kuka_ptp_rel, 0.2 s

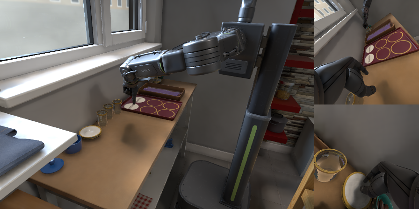R joints 80 40 -113 61 80 -25 26, 660 -298 50, -1 0 -100, 99 14 -1, 3, tips 13 28 104, 13 50 104, 5 37 62, -8 34 56, -18 33 50. L joints 60 91 -79 108 114 -44 -50, 420 376 151, 0 -1 -100, -61 79 0, 21, tips 13 -16 105, 13 -63 106, 5 -37 63, -8 -34 55, -18 -33 50. Torso joints 746. Base. Camera -35 1045 514, 40 -81 -43, -88 -47 5

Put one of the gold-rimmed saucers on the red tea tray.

R: PTP_REL {A1 -0.80, A2 -0.40, A3 0.28, A4 -0.87, A5 0.20, A6 0.44, A7 -0.48}
R: GRIP(4.9)
L: PTP_REL {A1 -0.03, A2 -0.08, A3 0.04, A4 -0.20, A5 0.09, A6 -0.07, A7 -0.14}
L: GRIP(21.1)
